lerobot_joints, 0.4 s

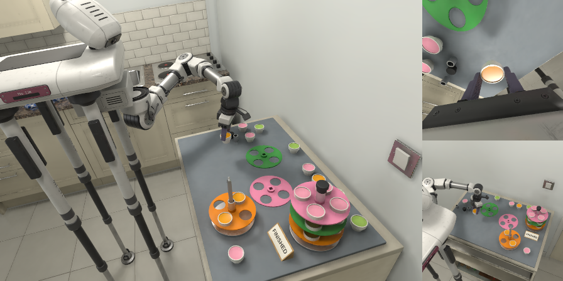R joints -48 106 85 123 67 94 -42, 584 -83 154, -16 11 -98, -56 -83 -1, 49. Torso joints 688. Base. Camera 372 -1018 808, 12 81 -58, 97 -23 -11
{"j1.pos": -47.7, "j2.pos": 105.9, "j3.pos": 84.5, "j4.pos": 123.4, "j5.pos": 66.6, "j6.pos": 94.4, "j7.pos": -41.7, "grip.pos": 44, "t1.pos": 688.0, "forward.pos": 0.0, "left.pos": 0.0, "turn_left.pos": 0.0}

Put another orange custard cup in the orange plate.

{"j1.pos": -30.9, "j2.pos": 106.8, "j3.pos": 87.3, "j4.pos": 115.5, "j5.pos": 65.6, "j6.pos": 92.9, "j7.pos": -47.4, "grip.pos": 36, "t1.pos": 688.0, "forward.pos": -0.2, "left.pos": 0.0, "turn_left.pos": 0.0}
